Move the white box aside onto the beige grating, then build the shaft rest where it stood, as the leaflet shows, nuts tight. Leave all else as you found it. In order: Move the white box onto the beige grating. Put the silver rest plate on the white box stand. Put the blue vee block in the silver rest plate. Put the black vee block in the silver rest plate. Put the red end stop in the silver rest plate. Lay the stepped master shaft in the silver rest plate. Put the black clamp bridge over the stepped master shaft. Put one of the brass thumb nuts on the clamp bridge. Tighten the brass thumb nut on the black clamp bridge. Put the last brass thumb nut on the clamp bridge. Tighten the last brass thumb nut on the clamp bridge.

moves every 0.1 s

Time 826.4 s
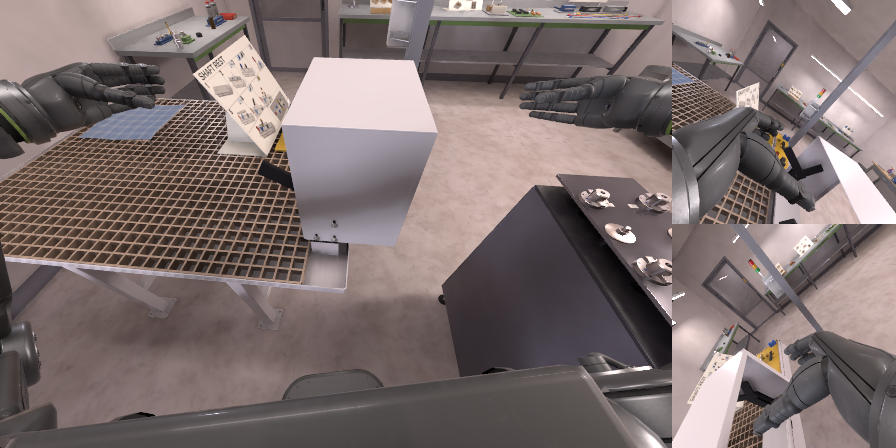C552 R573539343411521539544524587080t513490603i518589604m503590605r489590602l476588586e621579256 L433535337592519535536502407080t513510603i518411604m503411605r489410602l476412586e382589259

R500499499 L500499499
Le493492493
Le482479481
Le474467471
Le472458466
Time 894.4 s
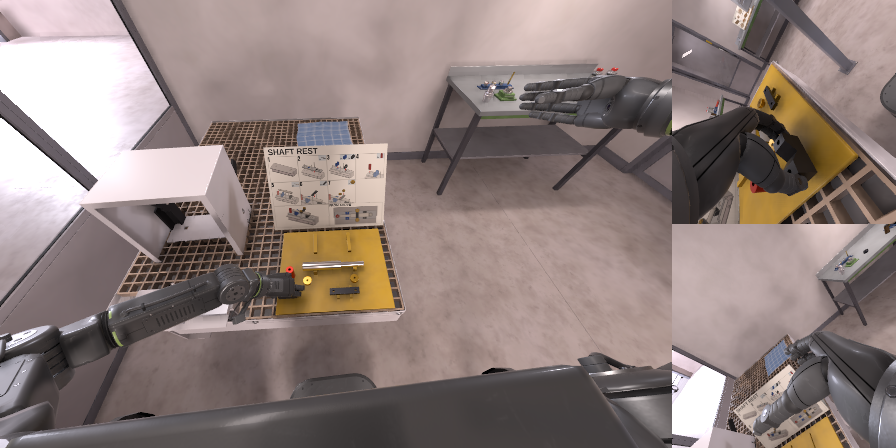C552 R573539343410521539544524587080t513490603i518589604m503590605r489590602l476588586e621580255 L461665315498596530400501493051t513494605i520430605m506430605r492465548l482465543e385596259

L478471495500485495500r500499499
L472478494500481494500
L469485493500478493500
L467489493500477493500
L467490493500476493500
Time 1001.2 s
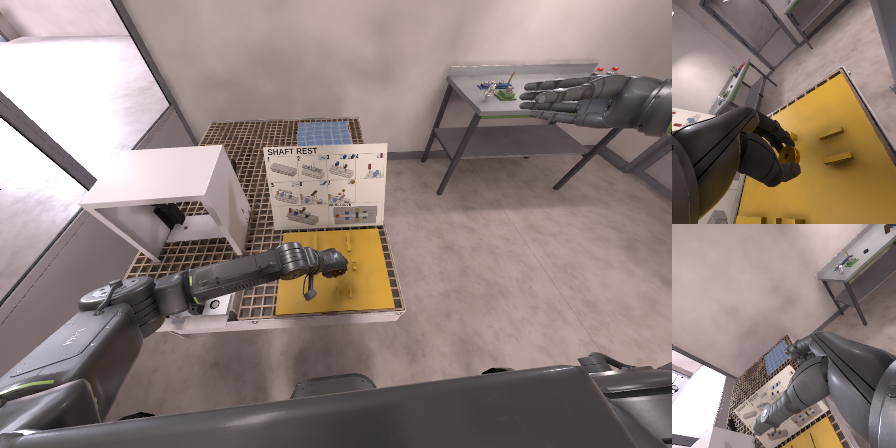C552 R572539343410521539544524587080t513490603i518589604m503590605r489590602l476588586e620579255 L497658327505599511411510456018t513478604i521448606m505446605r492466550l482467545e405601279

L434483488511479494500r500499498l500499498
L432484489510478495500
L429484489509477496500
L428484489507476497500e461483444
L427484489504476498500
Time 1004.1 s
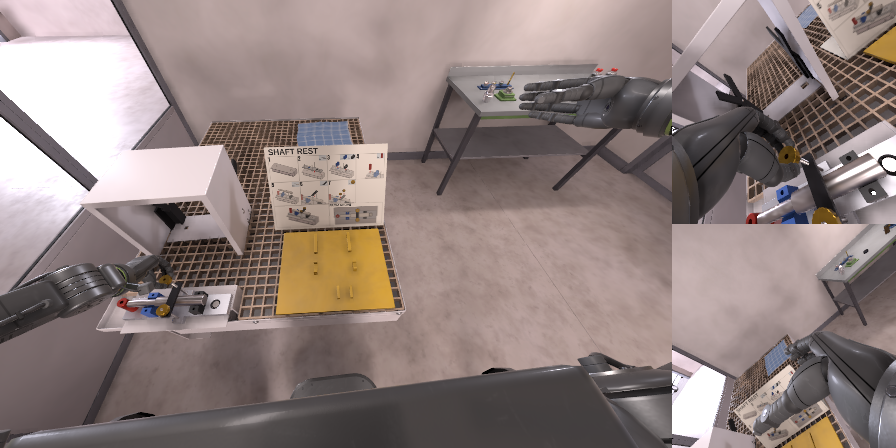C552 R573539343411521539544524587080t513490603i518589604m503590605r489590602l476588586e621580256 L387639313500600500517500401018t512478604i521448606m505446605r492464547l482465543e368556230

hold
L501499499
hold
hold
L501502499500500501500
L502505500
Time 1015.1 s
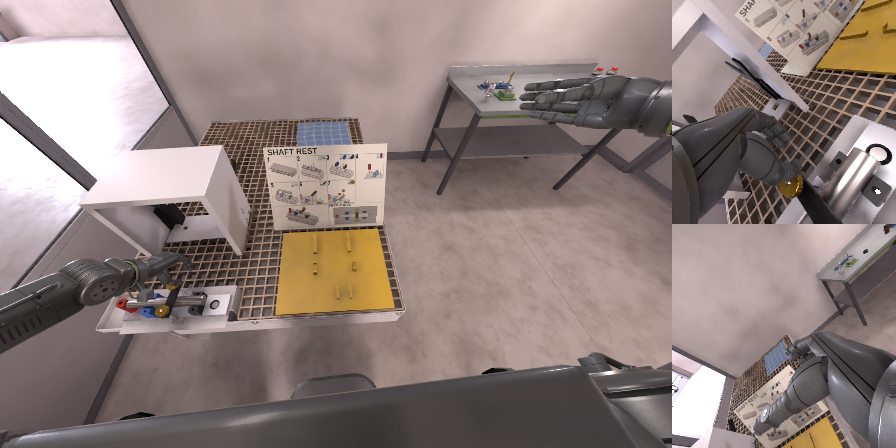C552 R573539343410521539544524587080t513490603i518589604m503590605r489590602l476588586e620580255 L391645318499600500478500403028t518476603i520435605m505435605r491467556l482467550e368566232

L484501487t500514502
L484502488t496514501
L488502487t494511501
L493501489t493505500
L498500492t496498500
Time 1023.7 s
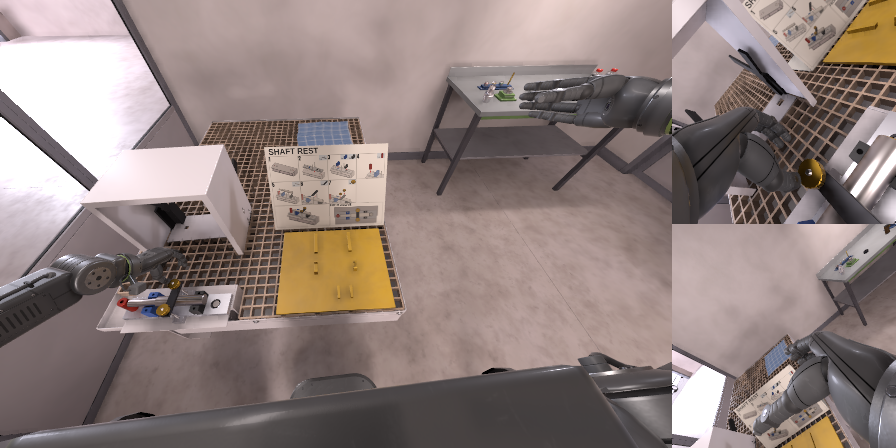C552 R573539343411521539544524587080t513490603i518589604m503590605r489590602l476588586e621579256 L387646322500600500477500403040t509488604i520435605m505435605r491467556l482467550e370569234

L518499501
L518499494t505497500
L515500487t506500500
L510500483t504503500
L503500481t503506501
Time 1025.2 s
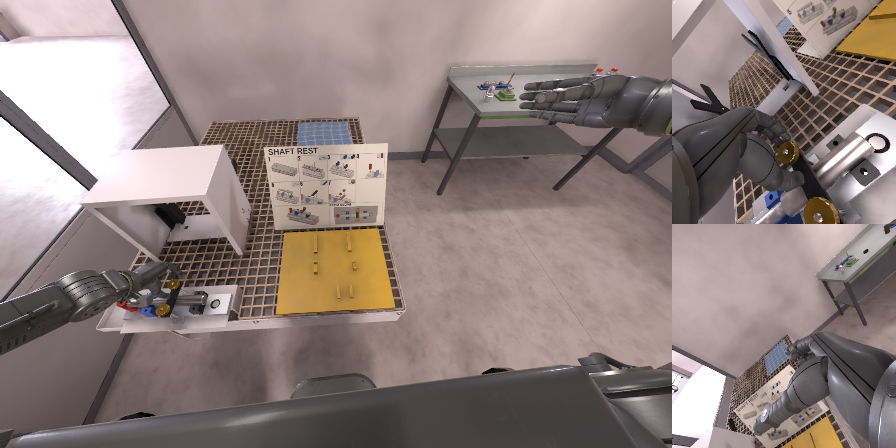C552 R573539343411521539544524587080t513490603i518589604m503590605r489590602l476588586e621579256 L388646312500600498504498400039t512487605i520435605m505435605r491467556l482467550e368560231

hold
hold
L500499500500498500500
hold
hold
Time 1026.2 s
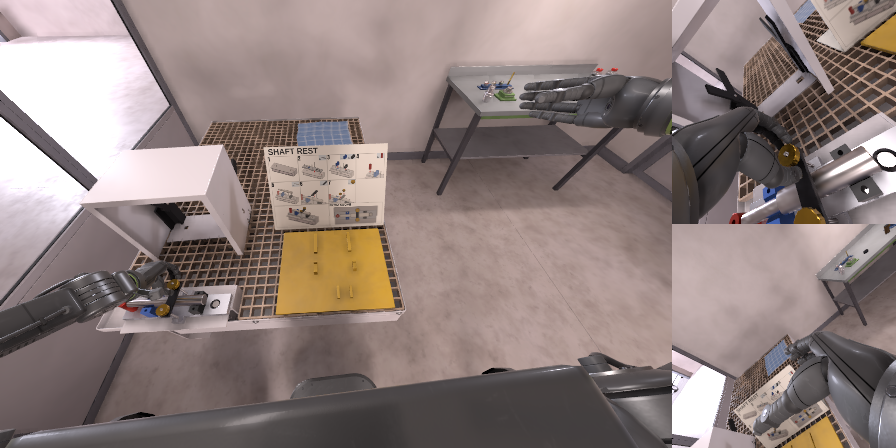C552 R573539343411521539544524587080t513490603i518589604m503590605r489590602l476588586e621579256 L388646313500600500517500402029t512482605i520440605m505441605r491467556l482467550e368562231

Li500505500m500506500
Lt500495500i500505500m500506500
Lt500495500i500505500m500500499
Lt500499500i500501500m500502499
Lt501487496i499505498m500508497r500500498l500500499
Lt502478492i498510496m499513495l500500498
L500500499t502477492i498511496m499513495r500500497
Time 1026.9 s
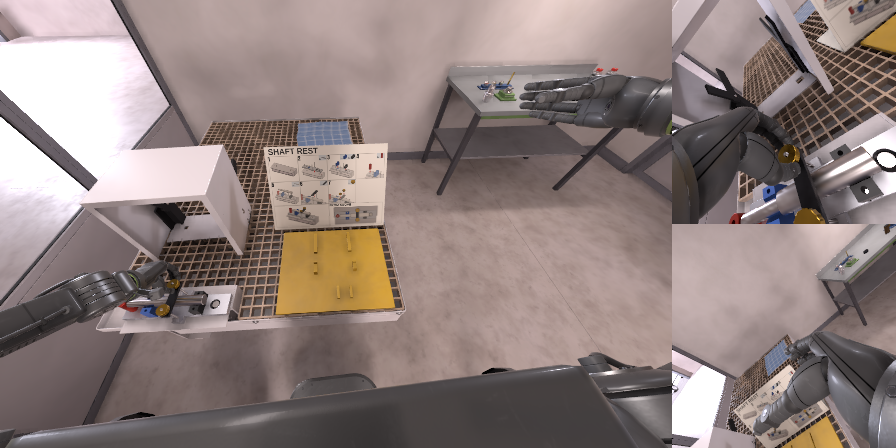C552 R573539343411521539544524587080t513490603i518589604m503590605r489590602l476588586e621579256 L388646313500600500517500402020t513477604i520445605m506444606r491467555l482467549e368562231

L500500499500502501500i498511497m499513495l501500498
L500500499500515501500m500513495r500500497l501500498
L500500498500526500500
L500499499500525500500r500500498l500500498
L500499499501516500500t500476491i499513496m500514495r500500498l500500498
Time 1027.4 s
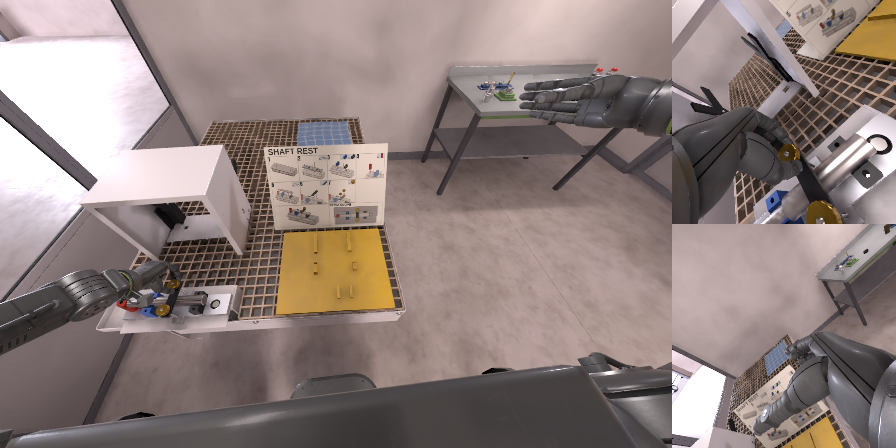C552 R573539343411521539544524587080t513490603i518589604m503590605r489590602l476588586e621579256 L388646313500600499495499400019t517477604i519445605m505446605r492467551l482467546e368560231

Lt498473489i499515495m500514494r500500498
Lt497469486i498516494m500515493r500500498l500499498
Lt496470486r500499498
Lt495470486
L502500498500505500500l500499499
L501500498500513500500
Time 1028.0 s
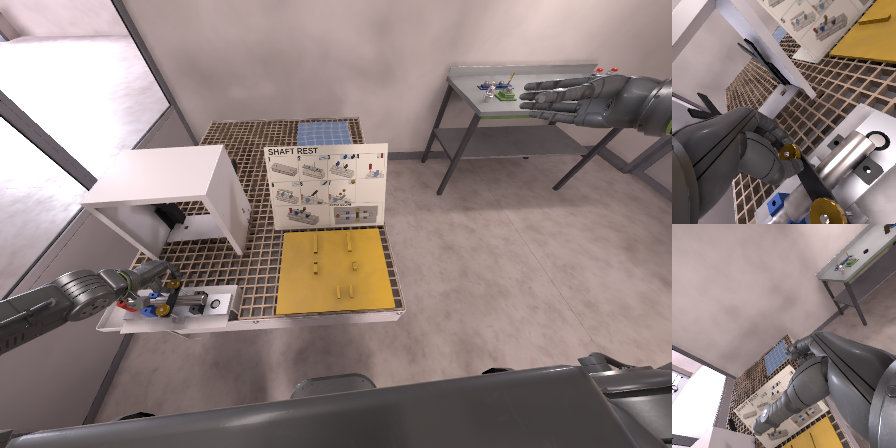C552 R573539343411521539544524587080t513490603i518589604m503590605r489590602l476588586e621579256 L388646313499600500491500400018t518476604i519445605m505446605r492466548l482466543e368560231

L501500498500521500500t494470487r500499499
L501500498500526500500
L501499498500524500500t492471487r500499499
hold
Lt490470486r500499499
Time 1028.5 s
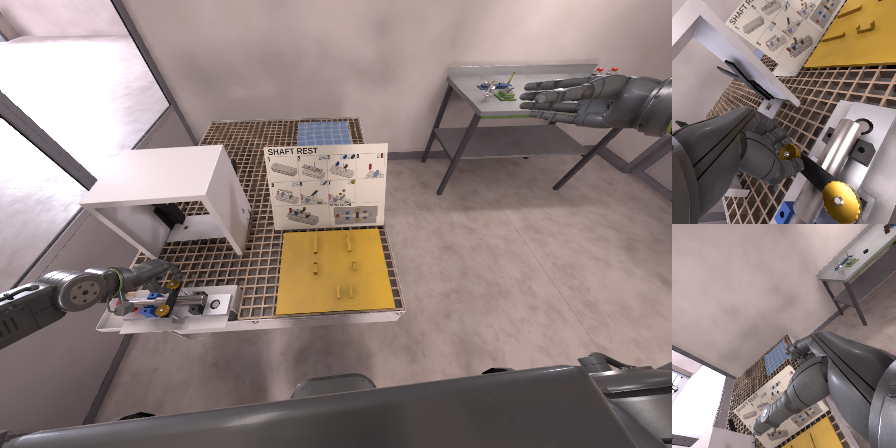C552 R573539343411521539544524587080t513490603i518589604m503590605r489590602l476588586e621579255 L388646313499600500464500407018t518476604i519445605m505446605r492465547l482465543e368561231

hold
hold
Lt500472488i499518494m499514494
L503499498500502500500
L503499498500506500500
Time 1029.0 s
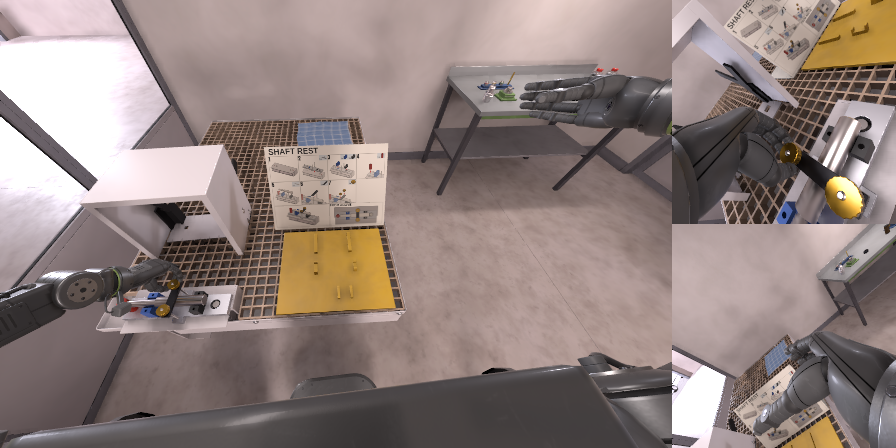C552 R573539343411521539544524587080t513490603i518589604m503590605r489590602l476588586e621579255 L387646313499600500462500407017t508475604i521444605m505447605r492464547l482465543e368561231

L503499498500510500500t502472488
L503499498500509500500
hold
hold
hold
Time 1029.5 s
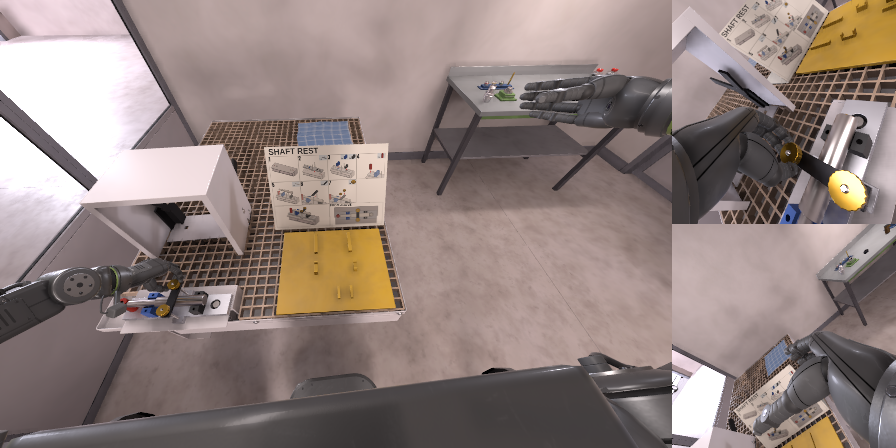C552 R573539343411521539544524587080t513490603i518589604m503590605r489590602l476588586e621579255 L388646313500600501455500411017t510476604i521444605m505448605r492464547l482465543e369562231

L504499498499502500500t502471487m500512494
hold
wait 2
L504499497
Lt500485495i498510497m500506497
Lt499500500i500501500m500501500
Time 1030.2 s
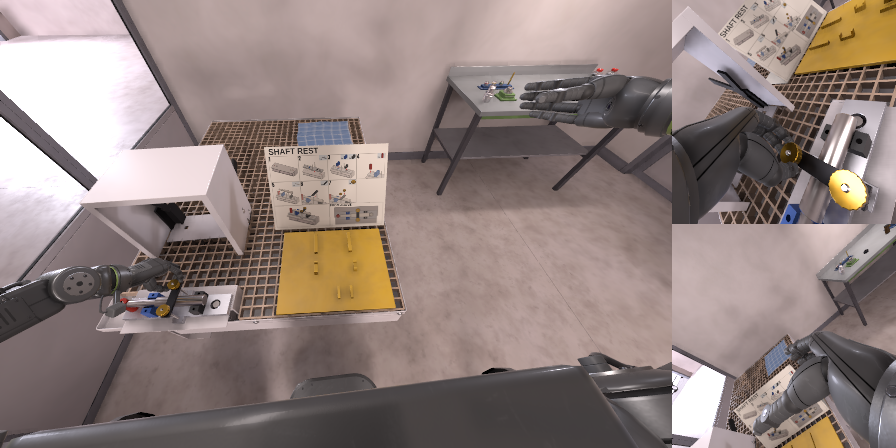C552 R573539343411521539544524587080t513490603i518589604m503590605r489590602l476588586e622579255 L388646313500600500454500411018t511477604i521444606m505447605r492464547l482465543e369562231

Lt500501500i500499500m500499500
Lt500501500i501498500m500498500
Lt500501500i500498500m500498500
L502499498t500502500i500497500m500498500
Lt501508500i499493500m501492500r500500502l500501503
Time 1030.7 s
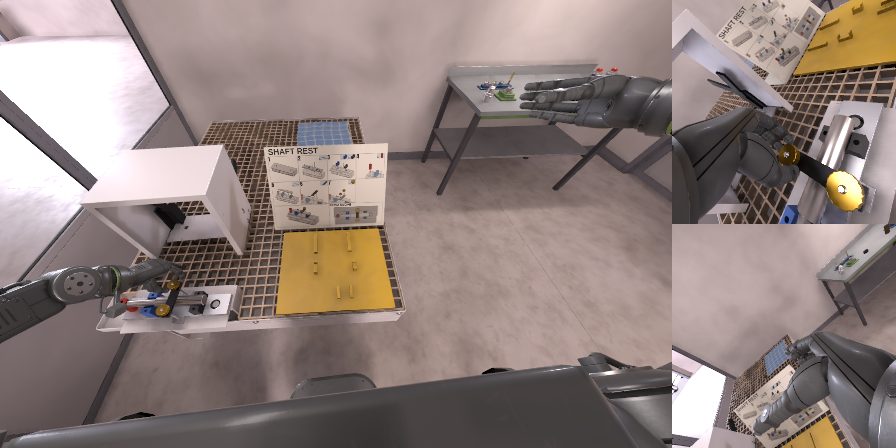C552 R573539343411521539544524587080t513490603i518589604m503590605r489590602l476588586e621579256 L388646313500600500453500411026t510480604i521440606m504442606r492464547l482465543e368562231

Lt502511500i499490500m501486499r500501503
Lt502509500i499493500m501487499r500502506l500502505
Lm500494499
Ll500500502
Lm500502500r500500502l501500501
L500499499r500500502l501500501
hold
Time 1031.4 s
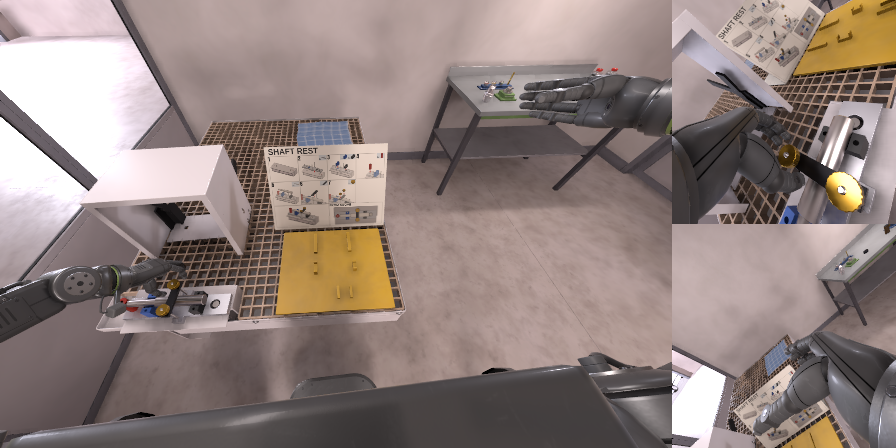C552 R573539343411521539544524587080t513490603i518589604m503590605r489590602l476588586e621579256 L388646313500600500453500412045t512490604i520432606m505431605r492466554l482467548e368562231

L500495499r500500502l500500501
L500490499l500500501
L502479499501500500500l500500501
L504464500501501500500
L516457502503503500500
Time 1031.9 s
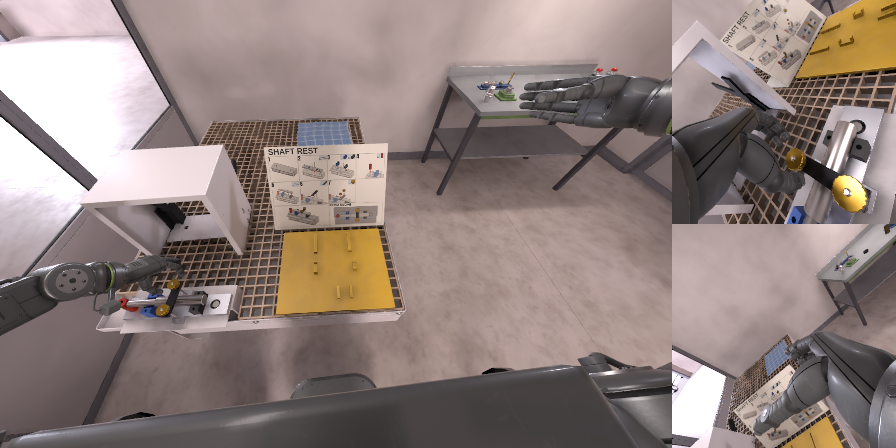C552 R573539343411521539544524587080t513490603i518589604m503590605r489590602l476588586e621579256 L388640313500600500453500412045t512490604i520432606m505432605r492466556l482467550e368558231

L534459505506507501500
L552467508509510502500
L564476510512513503500
L569482511513514503500
L571485511514514503500
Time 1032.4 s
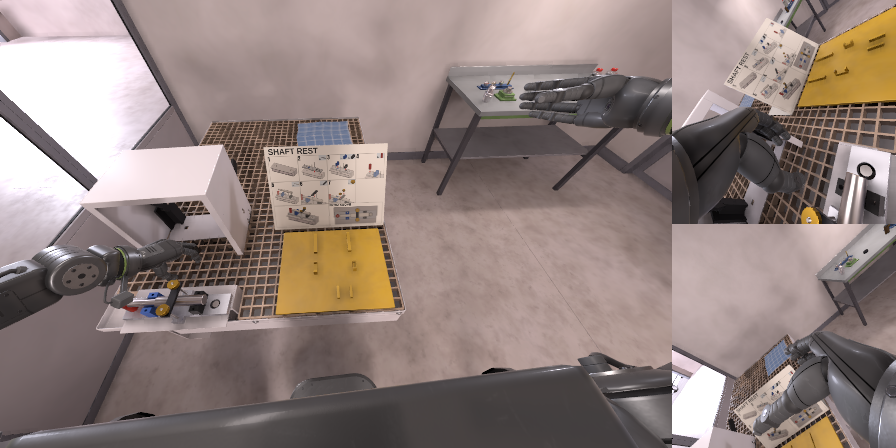C552 R573539343411521539544524587080t513490603i518589604m503590605r489590602l476588586e621579256 L407628317497599512442508419045t512490604i520432606m505432605r492466556l482467550e368556231

L569486511513514503500
L564487510513513503500
L553489508510511502500
L539492506508508501500
L525494504505505501500
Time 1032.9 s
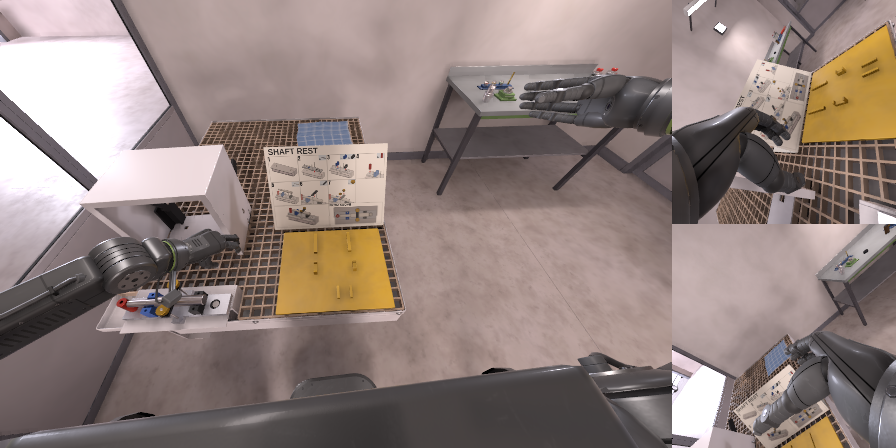C552 R573539343411521539544524587080t513490603i518589604m503590605r489590602l476588586e621579256 L431623322496596528429517432045t512490604i520432606m505432605r492466556l482467550e370572237

hold
hold
hold
hold
hold
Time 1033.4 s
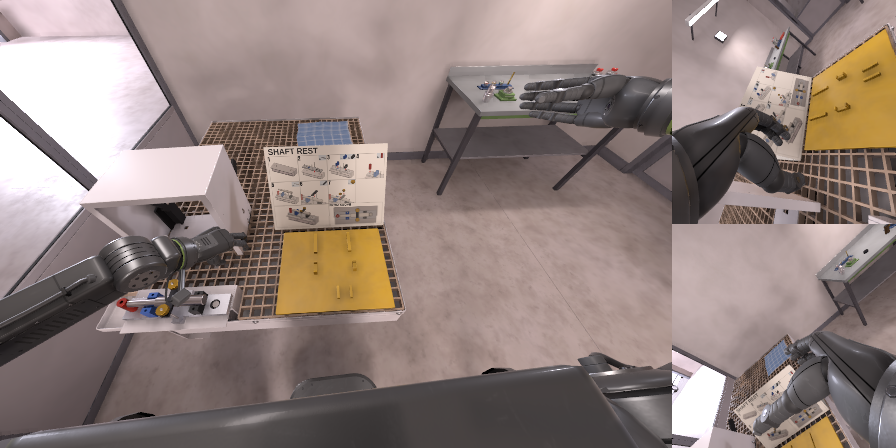C552 R573539343411521539544524587080t513490603i518589604m503590605r489590602l476588586e621579256 L434622322496595530427518434045t512490604i520432606m505432605r492466556l482467550e371575238

hold
hold
hold
hold
hold
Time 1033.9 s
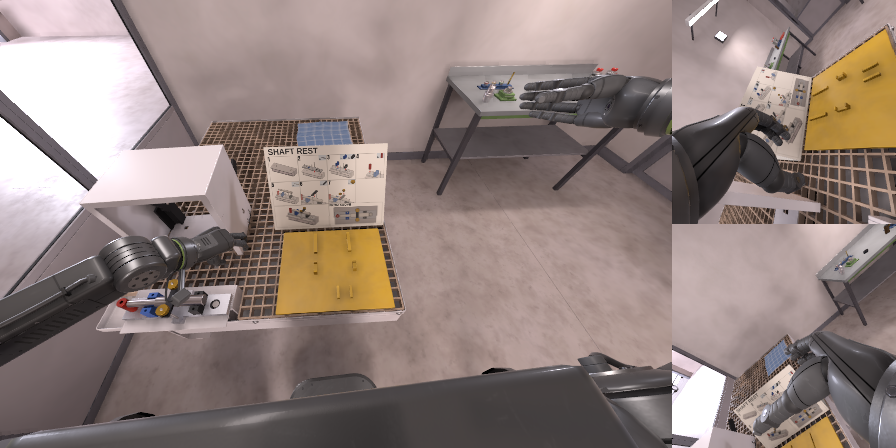C552 R573539343411521539544524587080t513490603i518589604m503590605r489590602l476588586e621579256 L434622322496595530427518434045t512490604i520432606m505432605r492466556l482467550e371575238

done
